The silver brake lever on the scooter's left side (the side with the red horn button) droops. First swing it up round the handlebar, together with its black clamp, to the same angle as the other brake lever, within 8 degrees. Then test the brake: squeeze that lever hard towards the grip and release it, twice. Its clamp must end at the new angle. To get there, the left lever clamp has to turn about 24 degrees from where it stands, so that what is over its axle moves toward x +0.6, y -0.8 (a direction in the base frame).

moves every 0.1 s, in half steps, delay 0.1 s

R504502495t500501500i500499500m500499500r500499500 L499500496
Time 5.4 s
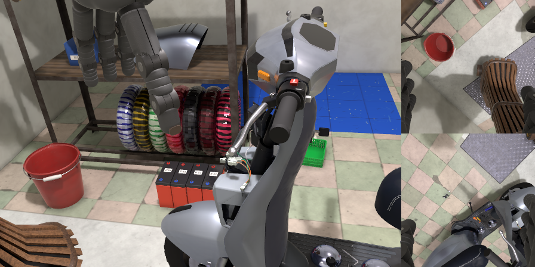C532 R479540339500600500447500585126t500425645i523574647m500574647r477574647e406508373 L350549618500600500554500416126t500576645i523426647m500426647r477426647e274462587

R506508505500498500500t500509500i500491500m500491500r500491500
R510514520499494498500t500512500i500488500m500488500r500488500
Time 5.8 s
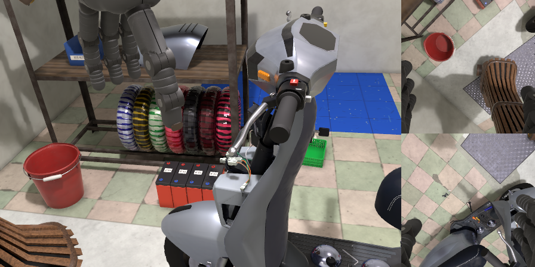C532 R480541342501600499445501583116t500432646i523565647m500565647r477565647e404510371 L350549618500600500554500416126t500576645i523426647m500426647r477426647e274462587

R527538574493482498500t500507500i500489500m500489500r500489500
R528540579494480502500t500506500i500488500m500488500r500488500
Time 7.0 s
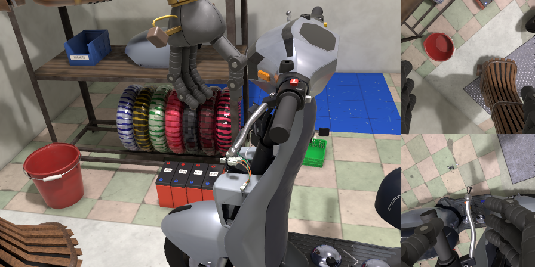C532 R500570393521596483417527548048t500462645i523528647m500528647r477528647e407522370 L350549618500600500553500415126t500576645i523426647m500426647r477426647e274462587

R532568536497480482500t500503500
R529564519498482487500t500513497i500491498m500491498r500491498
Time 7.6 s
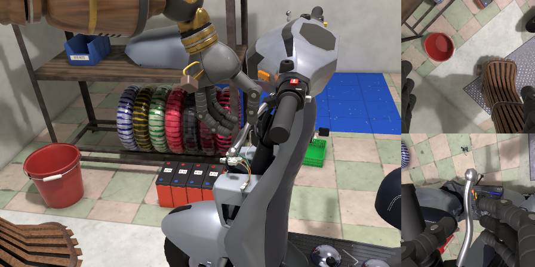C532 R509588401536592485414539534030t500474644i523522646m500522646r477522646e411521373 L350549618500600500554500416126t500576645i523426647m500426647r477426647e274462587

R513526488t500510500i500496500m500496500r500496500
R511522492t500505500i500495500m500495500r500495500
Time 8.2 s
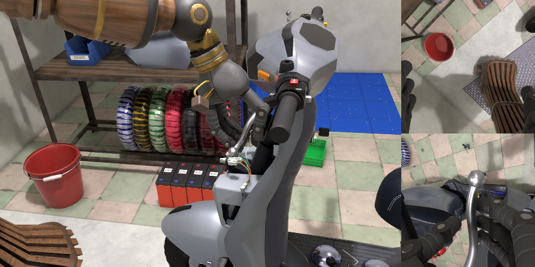C532 R513595399538591486415540534013t500483645i523514647m500514647r477514647e414517377 L350550618500600500554500416126t500576645i523426647m500426647r477426647e274462587

Rt500504500
Rt500505498i500497499m500497499r500497499
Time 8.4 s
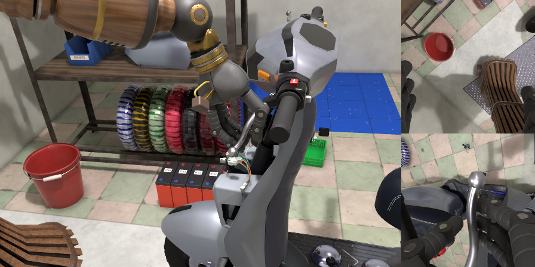C532 R513595399538591486415540534008t500485645i523511647m500511647r477511647e414517377 L350549618500600500554500416126t500576645i523426647m500426647r477426647e274462587

Rt500515494i500492497m500492497r500492497
Rt500504500i500495500m500495500r500495500
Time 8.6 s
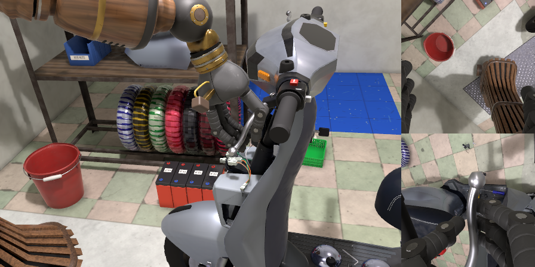C532 R513595399538591486415540534004t500488644i523510646m500510646r477510646e414517377 L350549618500600500554500416126t500576645i523426647m500426647r477426647e274462587

Rt500501502i500501501
Rt500499503m500502501r500498502
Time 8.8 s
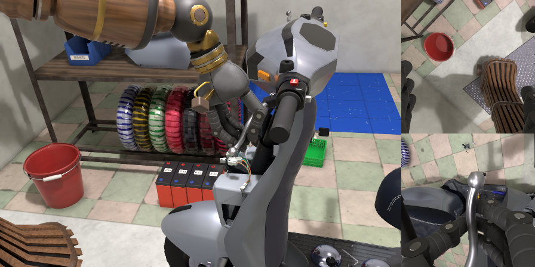C532 R513595399538591486415540534000t500492643i523508647m500508646r477506646e414517377 L350549618500600500554500416126t500576645i523426647m500426647r477426647e274462587

Rt500502502
Rt500506497i500494498m500495498r500497498
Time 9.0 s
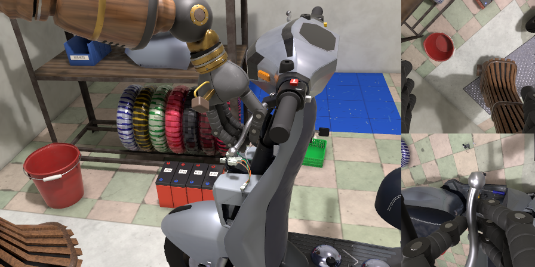C532 R513595399538591486415541534000t500491645i523510647m500508647r477505647e414517377 L350549618500600500554500416126t500576645i523426647m500426647r477426647e274462587

Rt500516491i500488495m500488495r500491495
Rt500524483i500483492m500483492r500486492
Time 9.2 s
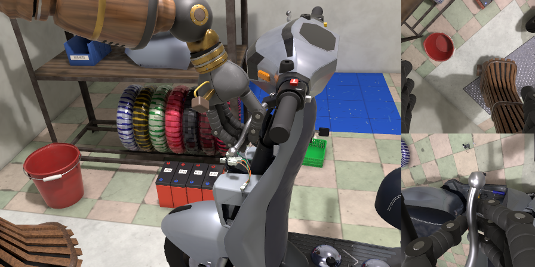C532 R513595399538591486415540534000t500494644i523508647m500508647r477504646e414517377 L350549618500600500554500416126t500576645i523426647m500426647r477426647e274462587

Rt500516490i500488495m500487495r500491496
Rt500516490m500485494r500493497
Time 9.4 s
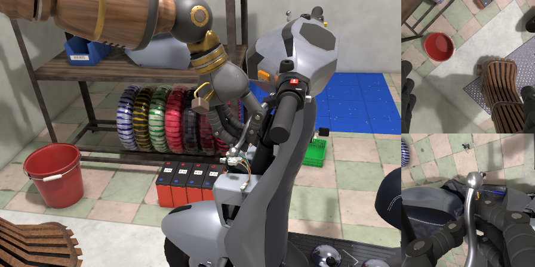C532 R513596399538591486415540534000t500497642i523503644m500509647r477499644e414517377 L350549618500600500554500416126t500576645i523426647m500426647r477426647e274462587

Rt500519487i500491496m500482492r500493497
hold
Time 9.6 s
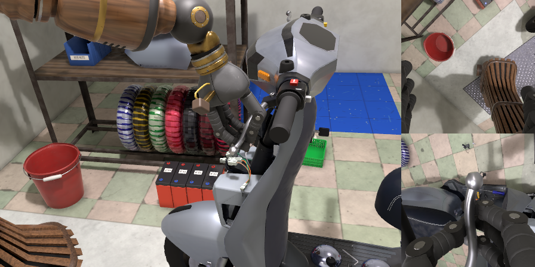C532 R513596399538591486415540534000t500498642i523502644m500509647r477498643e414517377 L350549618500600500554500416126t500576645i523426647m500426647r477426647e274462587

R496494495t500520486i500490495m500480491r500493496
R496494495t500519487
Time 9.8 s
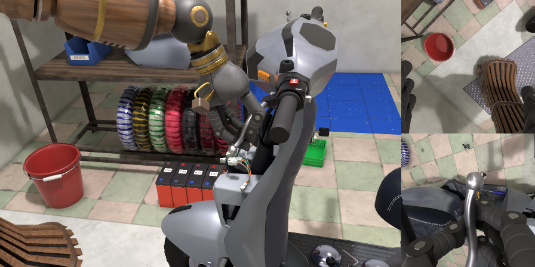C532 R513596399538591486415541534000t500499641i523500644m500509647r477497643e414517377 L350549618500600500554500416126t500576645i523426647m500426647r477426647e274462587

R496496495i500493496
Ri500494497
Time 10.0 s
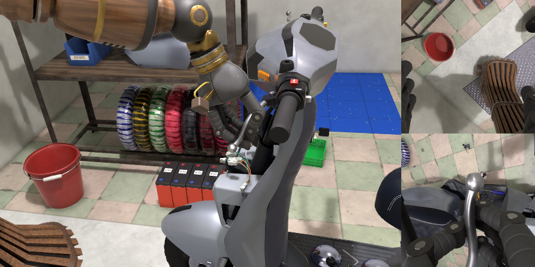C532 R513595399538591486415541534000t500499641i523498643m500510647r477495642e414518376 L350549618500600500554500416126t500576645i523426647m500426647r477426647e274462587

R496496495500498500500r500496498
hold
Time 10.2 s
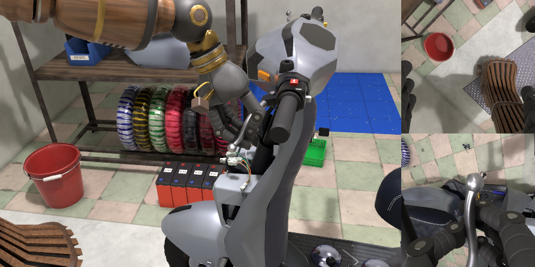C532 R513595399538591486415541534000t500499641i523498643m500510647r477495642e414518376 L350549618500600500554500416126t500576645i523426647m500426647r477426647e274462587

hold
hold
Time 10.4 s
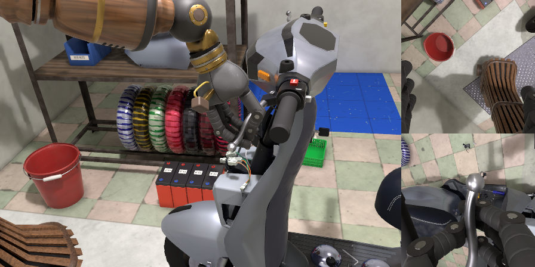C532 R513595399538591487415541533000t500500641i523498643m500510647r477495642e413519376 L350549618500600500554500416126t500576645i523426647m500426647r477426647e274462587

R496496498504500505500
R493494500507500512500
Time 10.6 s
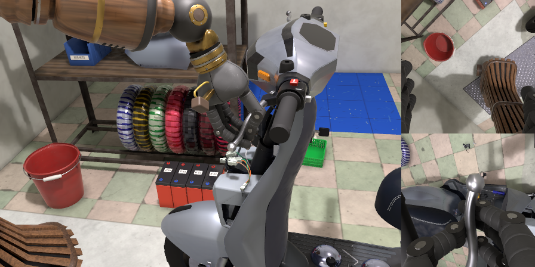C532 R513595399538592487415540534000t500500641i523498643m500510647r477495642e413519376 L350549618500600500554500416126t500576645i523426647m500426647r477426647e274462587

R493490500507498517500
R493486500507498520500
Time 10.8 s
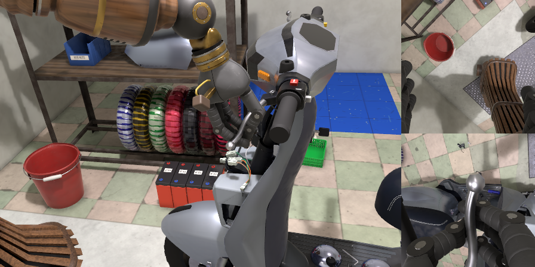C532 R513595399535593489413536534000t500500641i523498643m500510647r477495642e414516378 L350549618500600500554500416126t500576645i523426647m500426647r477426647e274462587

R493484498507500522500
R493480498507500522500r500497499
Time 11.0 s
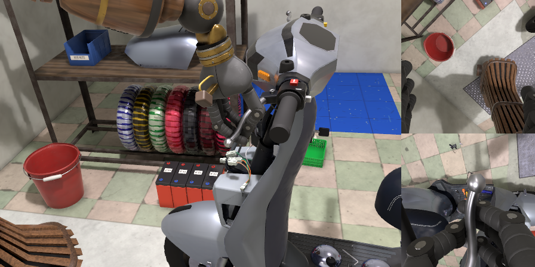C532 R512593399526596492410527535000t500500641i523498643m500510647r477494641e417512381 L350549618500600500554500416126t500576645i523426647m500426647r477426647e274462587

R496480498508500521500
R498484497507500520500
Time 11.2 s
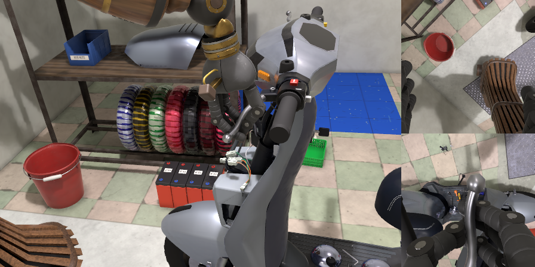C532 R511591400518598494408519536000t500500641i523498643m500510647r477494642e419509386 L350550618500600500554500416126t500576645i523426647m500426647r477426647e274462587

R498488497506500518500
R498490497505500514500
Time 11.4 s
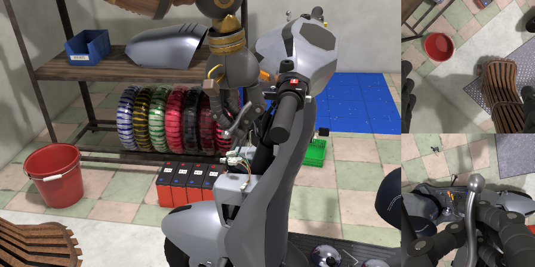C532 R511590400511599496407511536000t500500641i523498643m500510647r477494642e422507391 L350549618500600500554500416126t500576645i523426647m500426647r477426647e274462587

R500494497
hold
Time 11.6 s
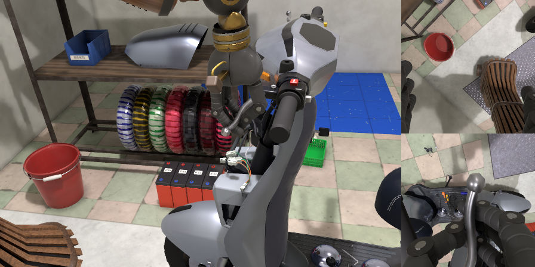C532 R510589400507600498407507536000t500500641i523498642m500510647r477494642e424506394 L350549618500600500554500416126t500576645i523426647m500426647r477426647e274462587

R499498496
hold
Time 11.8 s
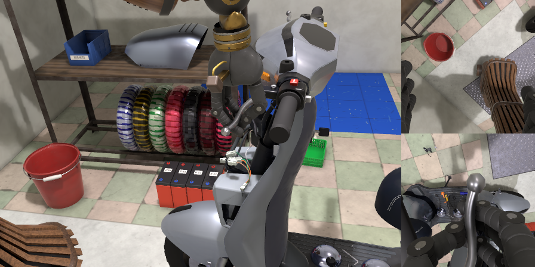C532 R510589400507600498407507536000t500500641i523498642m500510647r477494642e425506395 L350549618500600500554500416126t500576645i523426647m500426647r477426647e274462587

hold
R500502497t500514491i500496498m500484493
Rt500505497i500499499m500494498r500499499
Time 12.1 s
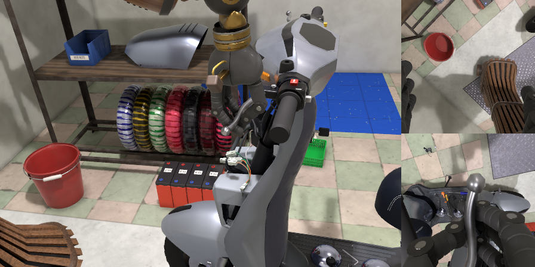C532 R510589400507600498407507536000t500500641i523498642m500510647r477494642e425506394 L350549618500600500554500416126t500576645i523426647m500426647r477426647e274462587

Rt500499500i500501500m500501500r500501500
Rt500498500i500503500m500502500r500503500
Rt500497500i500504500m500502499r500504500
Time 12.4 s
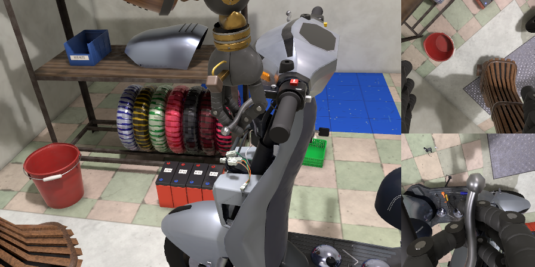C532 R510589400507600498407507536000t500499641i523498642m500511648r477494642e425506395 L350549618500600500554500416126t500576645i523426647m500426647r477426647e274462587

Rt500496500i500504500m500503499r500505500
Rt500485502i500515502m500509499r500519503
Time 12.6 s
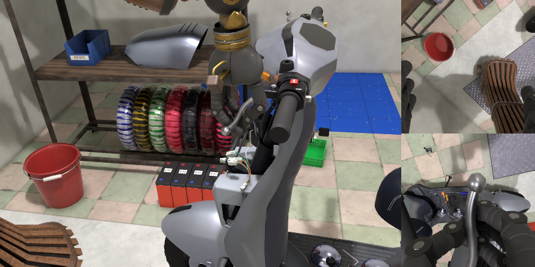C532 R511589400507600498407507536000t500497641i523500643m500513648r477496642e425506395 L350549618500600500554500416126t500576645i523426647m500426647r477426647e274462587

Rt500485503i500517503m500508500r500520504
Rt500486503i500515503m500505500r500517504
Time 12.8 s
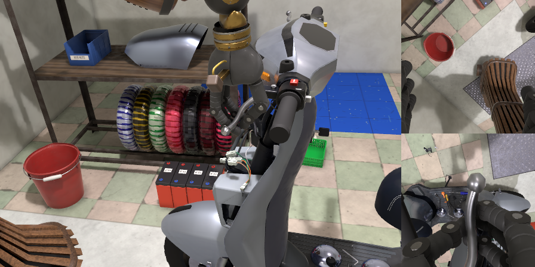C532 R510589400507600498407507536001t500495641i523502643m500514647r477499642e425506395 L350549618500600500554500416126t500576645i523426647m500426647r477426647e274462587

Rr500509502
Rt500495501r500505501
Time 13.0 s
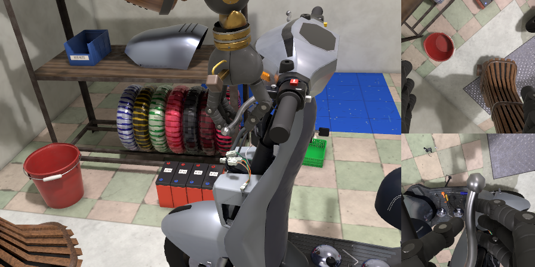C532 R510589400507600498407507536018t500484644i523516645m500520647r477515645e425506395 L350549618500600500554500416126t500576645i523426647m500426647r477426647e274462587

Rt500497501i500502501
hold
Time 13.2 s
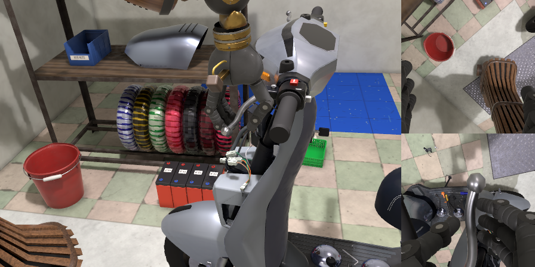C532 R510589400507600498407507536022t500481644i523518646m500520647r477518646e425506395 L350549618500600500554500416126t500576645i523426647m500426647r477426647e274462587

R498492497
R496482495
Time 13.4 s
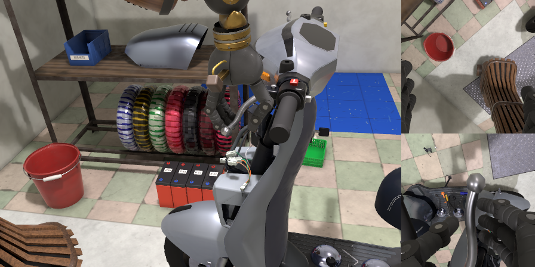C532 R510589400507600498407507536023t500480645i523519646m500520647r477519646e425506395 L350549618500600500554500416126t500576645i523426647m500426647r477426647e274462587

R496476495
R499472496
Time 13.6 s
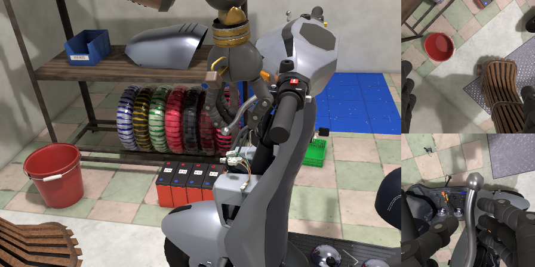C532 R510587400507600498407507536024t500479645i523520647m500520647r477520646e424506394 L350549618500600500554500416126t500576645i523426647m500426647r477426647e274462587

R502470496
R505472496
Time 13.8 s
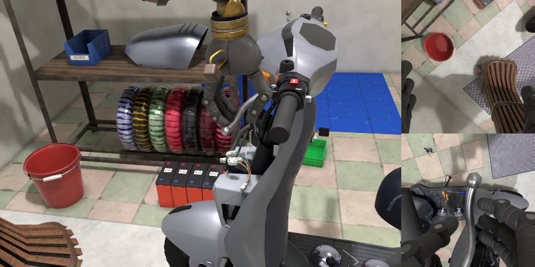C532 R510583400507600498407507536024t500479645i523520647m500520647r477520646e423505393 L350549618500600500554500416126t500576645i523426647m500426647r477426647e274462587

R511476494
R516482491
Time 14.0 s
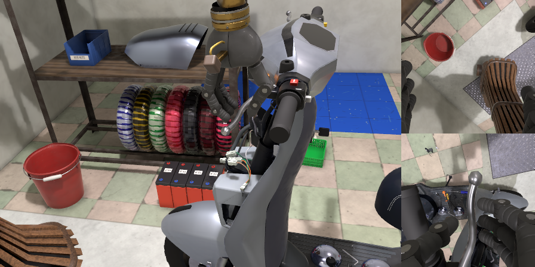C532 R510580400507600498407507536024t500479645i523520647m500520647r477520646e423504394 L350549618500600500554500416126t500576645i523426647m500426647r477426647e274462587

R516492491
R516500491
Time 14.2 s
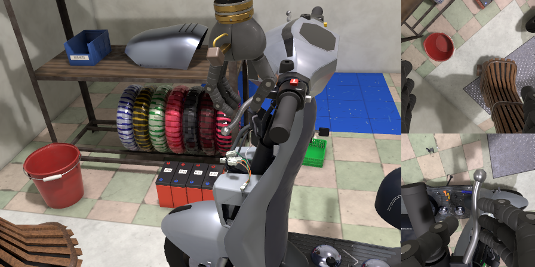C532 R512577399507600498407507536024t500479645i523520647m500520647r477520646e424503396 L350549618500600500554500416126t500576645i523426647m500426647r477426647e274462587

R512508493
R508512494
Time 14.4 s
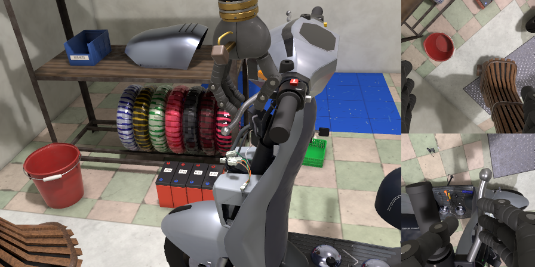C532 R514577398506600498407507536024t500479645i523520647m500520647r477520646e426504398 L350549618500600500554500416126t500576645i523426647m500426647r477426647e274462587

R502514496
R500514497
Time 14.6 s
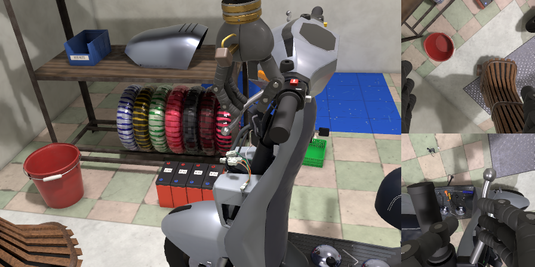C532 R514578398506600498407507536024t500479645i523520647m500520647r477520646e427504399 L350549618500600500554500416126t500576645i523426647m500426647r477426647e274462587

R500512497
R500510497
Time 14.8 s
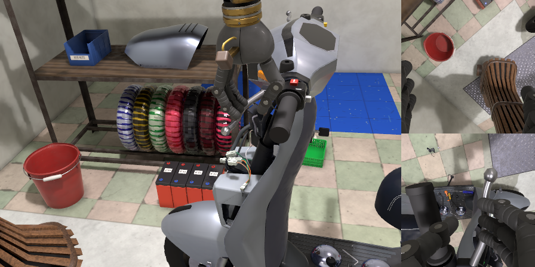C532 R514579398507600498407507536023t500479645i523520647m500520647r477519646e427505399 L350549618500600500554500416126t500576645i523426647m500426647r477426647e274462587

R500510497
Rr500502501
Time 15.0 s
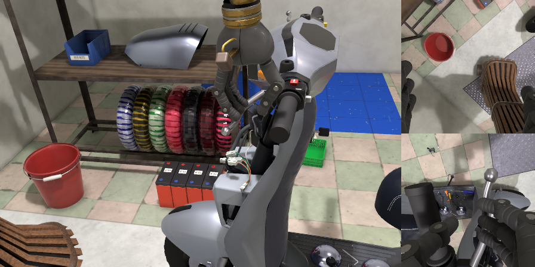C532 R514580398507600498407507536023t500479645i523520647m500520647r477519646e427505399 L350549618500600500554500416126t500576645i523426647m500426647r477426647e274462587

R499508496m500501500
hold
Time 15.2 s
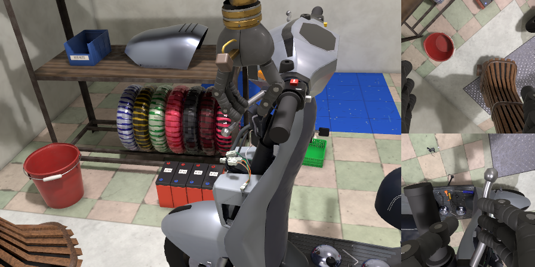C532 R515580398507600498407507536023t500479645i523520647m500520647r477519646e427505399 L350549618500600500554500416126t500576645i523426647m500426647r477426647e274462587

hold
R499508496r500503502
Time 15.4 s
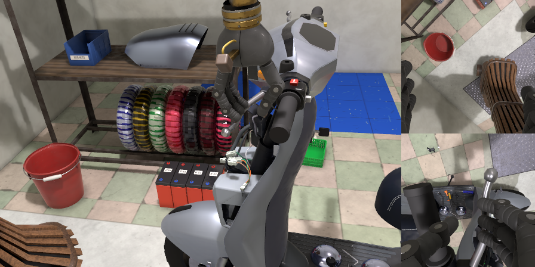C532 R514580398507600498407507536023t500479645i523520647m500519647r477518646e427505399 L350549618500600500554500416126t500576645i523426647m500426647r477426647e274462587

R500510497
R500512497r500504502
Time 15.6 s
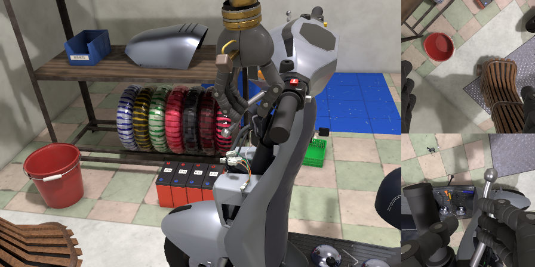C532 R514580398507600498407507536023t500479645i523520647m500520647r477518646e427505399 L350549618500600500554500416126t500576645i523426647m500426647r477426647e274462587

R500512497
Rr500505501
